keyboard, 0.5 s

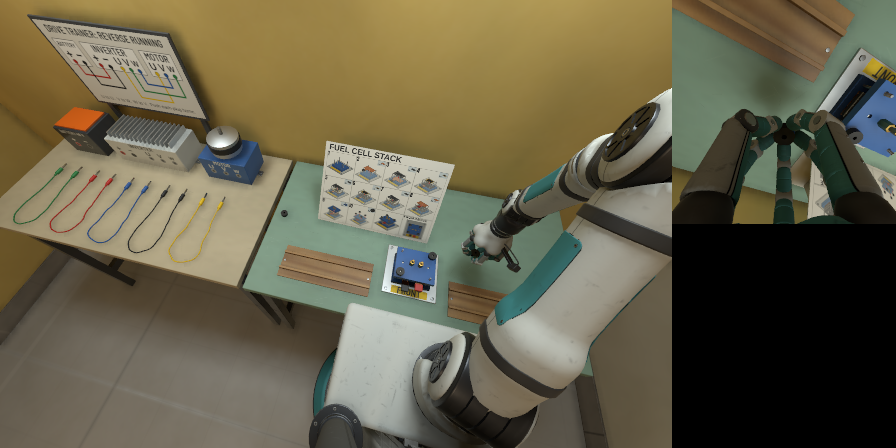R 437 781 362, 0 100 0, -75 0 66, 20, tips 0 -18 146, 18 -6 146, 11 15 146, -11 15 146, -18 -6 146. Base. Camera 909, 0 86 51, 100 0 0

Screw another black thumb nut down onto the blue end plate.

> a73 s35 q45 x15 thumb 0 -1 0 index 2 -1 1 middle 0 2 0 ring -2 2 2 little -2 -1 1
